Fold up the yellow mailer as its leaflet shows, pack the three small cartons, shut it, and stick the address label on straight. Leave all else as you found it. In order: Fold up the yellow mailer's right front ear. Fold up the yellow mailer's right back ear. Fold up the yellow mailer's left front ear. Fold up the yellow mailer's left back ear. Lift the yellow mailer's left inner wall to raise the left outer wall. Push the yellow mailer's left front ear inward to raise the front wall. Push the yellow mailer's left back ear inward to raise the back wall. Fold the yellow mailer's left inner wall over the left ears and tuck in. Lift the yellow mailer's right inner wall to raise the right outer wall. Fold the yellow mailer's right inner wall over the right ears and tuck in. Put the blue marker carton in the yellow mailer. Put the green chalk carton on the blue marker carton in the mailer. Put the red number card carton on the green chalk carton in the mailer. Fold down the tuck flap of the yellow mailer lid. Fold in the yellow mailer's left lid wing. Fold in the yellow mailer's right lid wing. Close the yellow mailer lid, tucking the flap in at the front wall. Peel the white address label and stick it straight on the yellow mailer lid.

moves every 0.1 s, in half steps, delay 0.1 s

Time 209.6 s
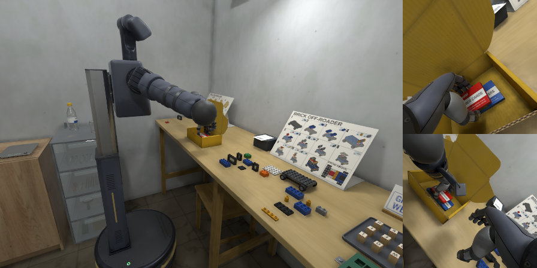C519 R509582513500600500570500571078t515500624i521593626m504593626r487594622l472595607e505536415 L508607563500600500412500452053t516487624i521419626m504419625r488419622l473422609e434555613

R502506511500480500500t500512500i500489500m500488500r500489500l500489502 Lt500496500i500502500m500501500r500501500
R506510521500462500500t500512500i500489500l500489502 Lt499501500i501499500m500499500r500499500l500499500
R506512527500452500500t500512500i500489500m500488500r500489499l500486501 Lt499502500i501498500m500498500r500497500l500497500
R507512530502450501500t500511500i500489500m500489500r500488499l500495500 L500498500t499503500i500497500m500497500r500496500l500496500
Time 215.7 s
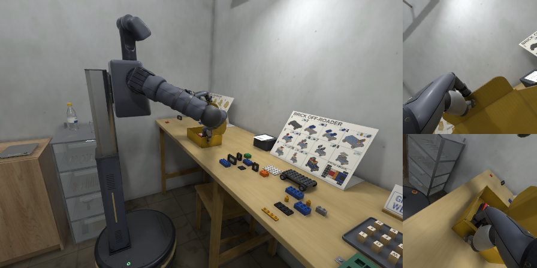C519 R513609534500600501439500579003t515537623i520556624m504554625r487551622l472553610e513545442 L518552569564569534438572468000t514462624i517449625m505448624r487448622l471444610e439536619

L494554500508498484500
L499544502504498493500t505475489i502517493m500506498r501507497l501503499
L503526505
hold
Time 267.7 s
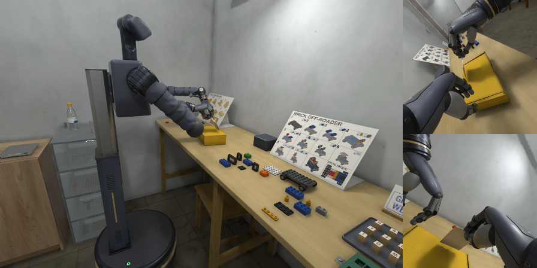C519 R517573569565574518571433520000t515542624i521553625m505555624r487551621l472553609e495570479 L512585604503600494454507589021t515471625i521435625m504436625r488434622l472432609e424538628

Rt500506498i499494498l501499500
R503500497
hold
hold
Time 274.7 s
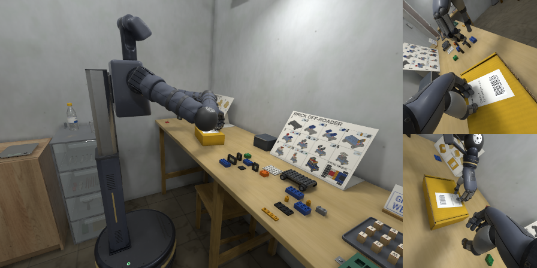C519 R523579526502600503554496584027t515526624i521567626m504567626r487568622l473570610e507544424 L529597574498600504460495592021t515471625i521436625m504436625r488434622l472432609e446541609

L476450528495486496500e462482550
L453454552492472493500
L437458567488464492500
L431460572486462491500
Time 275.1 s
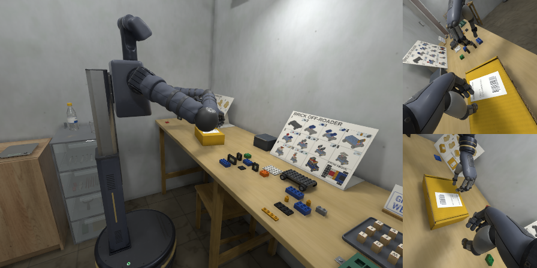C519 R523579526502600503554496584027t515526624i521567626m504567626r487568622l473570610e507544425 L522587581501600501448500586021t515471625i521436625m504435625r488434622l472432609e438538619

L435464573487462494500
L440470572491462495500e398482552
L447480577497462501500
L448490584503462505500
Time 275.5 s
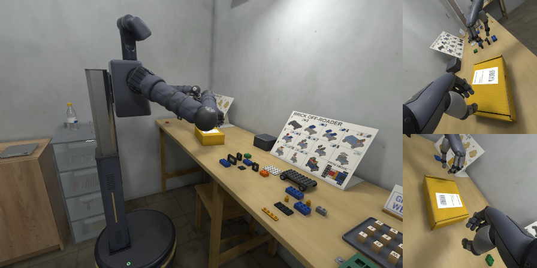C519 R523579527502600503554496584027t515526624i521567626m504567626r487568622l473570610e507544425 L509580597507600494426509567021t515471625i521436625m504435625r488434622l472432609e415537633

L450494586504464508500
L452496581504466508500
L471498549503478503500
L490500516
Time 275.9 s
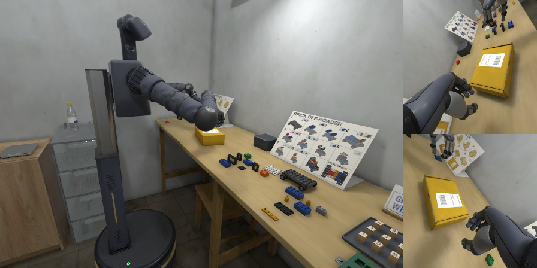C519 R523579527502600503554496584027t515526624i521567626m504567626r487568622l473570610e507544425 L498579615503600498411504546021t515471625i521436625m504435625r488434622l472432609e400532638

hold
L503500499
hold
hold
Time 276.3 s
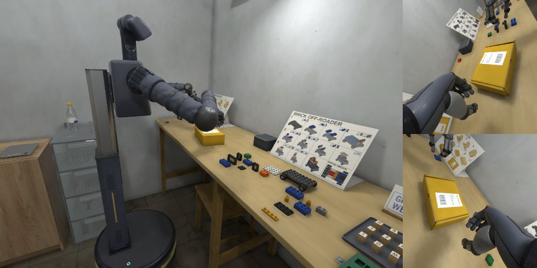C519 R523579526502600503554496584027t515526624i521567626m504567626r487568622l473570610e507544425 L498579615504600499411504545021t515471625i521436625m504435625r488434622l472432609e398532639

hold
hold
hold
hold
hold
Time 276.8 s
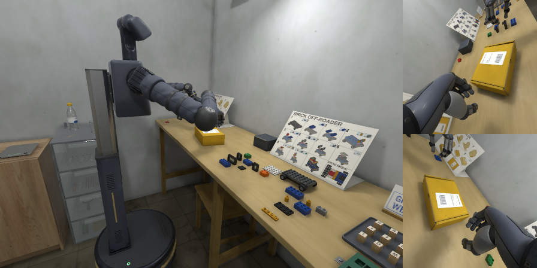C519 R523579527502600503554496584027t515526624i521567626m504567626r487568622l473570610e507544425 L498579615504600499411504545021t515471625i521436625m504435625r488434622l472432609e398532639

hold
hold
hold
hold
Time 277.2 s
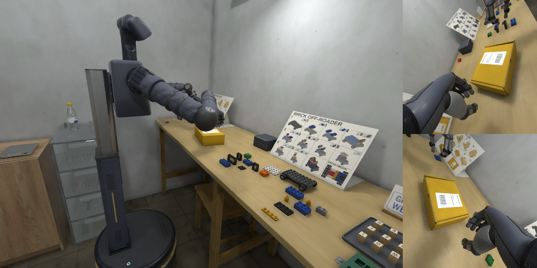C519 R523579527502600503554496584027t515526624i521567626m504567626r487568622l473570610e507544425 L498579615504600499411504545021t515471625i521436625m504435625r488434622l472432609e398532639

hold
hold
hold
hold
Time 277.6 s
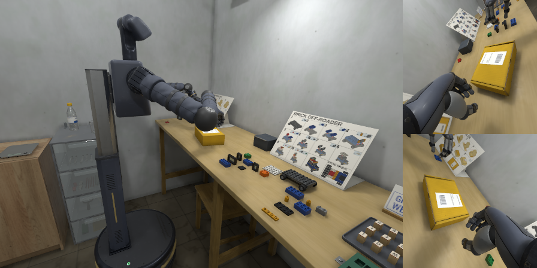C519 R523579527502600503554496584027t515526624i521567626m504567626r487568622l473570610e507544425 L498579615504600499411504545021t515471625i521436625m504435625r488434622l472432609e398532639

done
